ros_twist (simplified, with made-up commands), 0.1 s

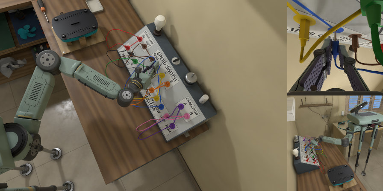R 902 110 159, 88 46 -11, -47 82 -34, 13. Base. Camera 531 -303 1008, 26 31 -91, 88 -46 10

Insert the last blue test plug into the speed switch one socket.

twist: {linear: {x: 0.004, y: -0.002, z: -0.014}, angular: {x: 0.00, y: 0.00, z: 0.00}}
gripper: {position: 0.004}
cmd_vel: {linear: {x: 0.000, y: 0.000}, angular: {z: 0.00}}
